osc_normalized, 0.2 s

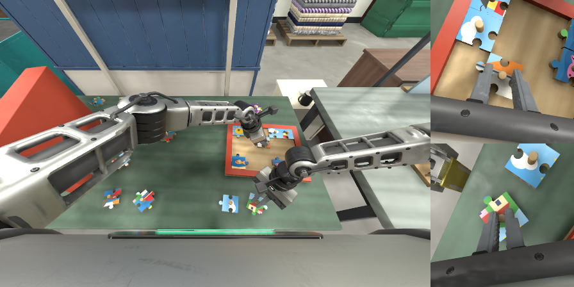R 209 -141 26, -26 31 -91, 77 63 -1, 10. L 454 -207 32, 4 -57 -82, -100 -7 0, 27. Base. Head 0 57. Camera 110 0 533, 55 0 -84, 0 -100 0

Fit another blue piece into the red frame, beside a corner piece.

[0.000, 0.000, 0.000, 0.000, 0.000, 0.000, 0.99, -0.005, 0.001, 0.039, 0.000, 0.000, 0.000, 0.50, 0.000, 0.000, 0.000, 0.000, 0.000]
